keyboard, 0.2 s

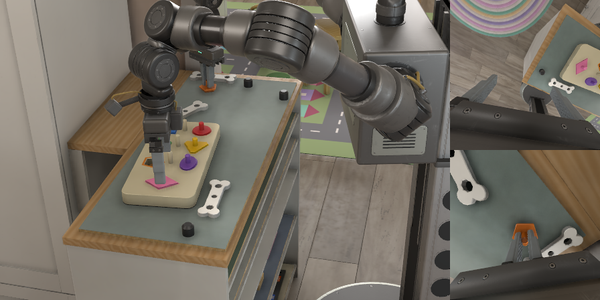R -89 988 2098, 0 100 0, -68 0 74, 13. L -151 765 1266, 0 100 0, 2 0 100, 110. Base. Camera 1024, -2 51 86, 100 4 0

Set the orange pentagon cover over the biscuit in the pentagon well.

R> d1 r11 x6
